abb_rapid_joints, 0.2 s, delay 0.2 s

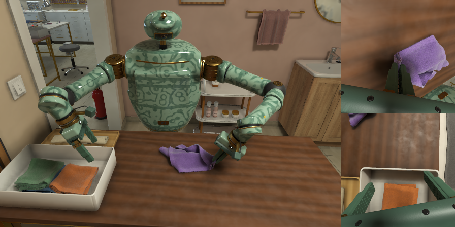R joints 82 36 -49 78 139 -134 -15, 563 -213 182, -5 38 -92, 97 24 4, 100. L joints 85 60 -83 100 135 -91 40, 463 245 62, -14 -44 -89, -34 -82 46, 4. Torso joints 295. Base. Camera 1153 99 686, -86 -5 -51, -6 100 0
T_ROB_R: MoveAbsJ [82.3,36.0,-48.7,77.8,139.3,-134.3,-15.1], vmax, fine, tool0;
T_ROB_R: g_MoveTo 100.2;
T_ROB_L: MoveAbsJ [84.9,59.9,-83.4,99.7,135.2,-90.7,40.4], vmax, fine, tool0;
T_ROB_L: g_MoveTo 4.0;
Set_torso [294.9];
Set_base [0.0,0.0,0.0];

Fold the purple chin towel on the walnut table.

T_ROB_R: MoveAbsJ [82.3,36.0,-48.6,78.0,139.3,-134.3,-15.1], vmax, fine, tool0;
T_ROB_L: MoveAbsJ [81.6,58.5,-83.6,92.3,137.9,-92.0,34.4], vmax, fine, tool0;
T_ROB_L: g_MoveTo 1.3;
Set_base [0.0,-0.1,0.0];
